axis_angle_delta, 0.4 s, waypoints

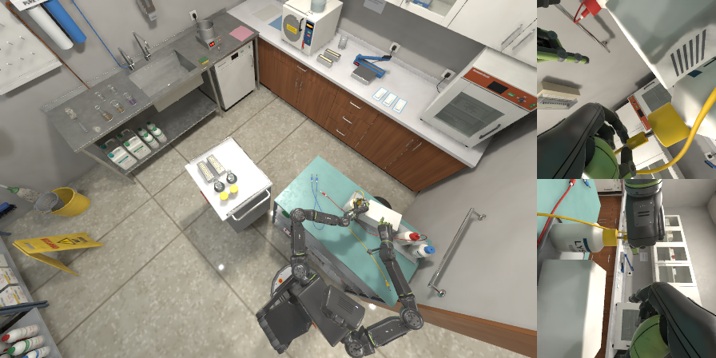R 638 91 210, 80 -9 -60, 28 93 23, 71, tips 15 -12 123, 15 104 124, 7 43 74, -10 40 66, -21 39 60. L 649 316 229, 79 62 2, -61 78 -9, 0, tips 16 -37 106, 20 -53 108, 7 -45 62, -10 -43 56, -22 -42 51. Base. Camera -116 341 1513, 24 32 -91, 81 -59 1

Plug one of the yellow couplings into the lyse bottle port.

right position: 0.1 0.0 0.0; gripper: 7.1; thumb: 0.0 0.0 0.0; index: 0.0 0.1 -0.1; middle: 0.0 0.0 0.0; ring: 0.0 0.0 -0.1; little: 0.1 0.0 -0.1
left position: 0.0 0.1 -1.2; rotation: -0.05 1.00 -0.01 0.3; gripper: 0.0; thumb: 0.3 -1.4 -0.8; index: 0.2 1.4 -0.9; middle: 0.0 0.0 0.0; ring: 0.0 0.0 0.0; little: 0.1 0.0 0.1
base: 0.0 0.0 0.0
